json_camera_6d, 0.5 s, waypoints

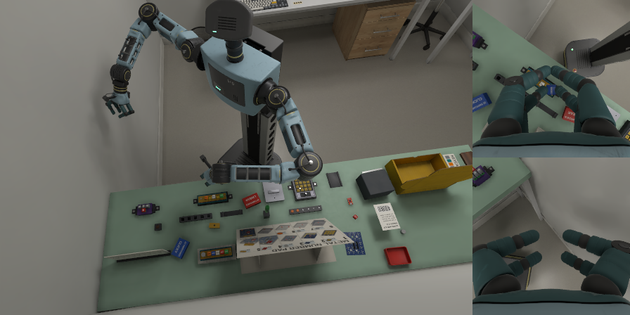R -583 -204 1282, -26 81 53, -85 -45 28, 28, tips 19 -22 109, 19 22 109, -19 22 109, -19 -22 109. L -111 74 1114, -26 8 96, 75 -61 26, 0, tips 19 6 130, 19 -7 131, -19 -13 131, -19 14 131. Base. Camera 2055, -6 -45 -89
{"right": {"position": [-0.583, -0.204, 1.282], "rotation": [-0.462, 0.375, -0.803, -0.849, -0.448, 0.279], "gripper": 0.028, "thumb": [0.019, -0.022, 0.109], "index": [0.019, 0.022, 0.109], "middle": [-0.019, 0.022, 0.109], "ring": [-0.019, -0.022, 0.109]}, "left": {"position": [-0.111, 0.074, 1.114], "rotation": [-0.603, -0.792, -0.095, 0.753, -0.605, 0.257], "gripper": 0.000, "thumb": [0.019, 0.006, 0.130], "index": [0.019, -0.007, 0.131], "middle": [-0.019, -0.013, 0.131], "ring": [-0.019, 0.014, 0.131]}, "base": [0.000, 0.000, 0.000]}

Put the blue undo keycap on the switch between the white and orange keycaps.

{"right": {"position": [-0.583, -0.203, 1.282], "rotation": [-0.466, 0.377, -0.800, -0.848, -0.447, 0.283], "gripper": 0.028, "thumb": [0.019, -0.022, 0.109], "index": [0.019, 0.023, 0.109], "middle": [-0.019, 0.022, 0.109], "ring": [-0.019, -0.022, 0.109]}, "left": {"position": [-0.111, 0.076, 1.114], "rotation": [-0.603, -0.792, -0.096, 0.753, -0.605, 0.257], "gripper": 0.000, "thumb": [0.019, 0.004, 0.129], "index": [0.019, -0.004, 0.129], "middle": [-0.019, -0.007, 0.129], "ring": [-0.019, 0.008, 0.130]}, "base": [-0.006, -0.003, -0.035]}
